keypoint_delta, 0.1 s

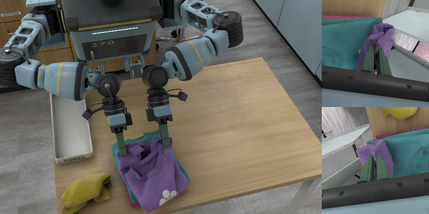R -110 895 609, 18 75 -64, -19 66 72, 7. L 22 896 644, 16 75 -64, 19 -66 -73, 8. Base. Camera 1828, 1 75 66, 100 -1 0

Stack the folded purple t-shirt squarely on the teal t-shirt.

R494515509506506507504505507 L494515514503507509503500503 B500500500
